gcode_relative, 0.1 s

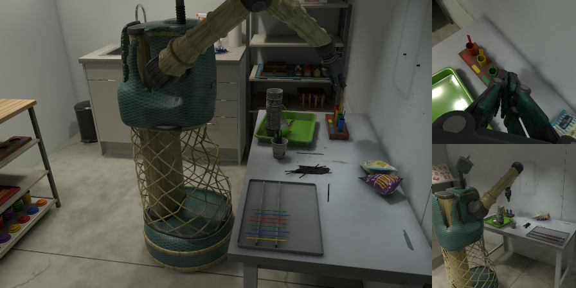R 762 184 262, 34 35 -87, 71 -71 -1, 3. Base. Camera 874 -1502 778, -37 82 -45, 92 39 -4

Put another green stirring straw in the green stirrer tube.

G91 G1 X0.7 Y0.9 Z0.2 A0.0 B-0.1 C0.2 S4.2
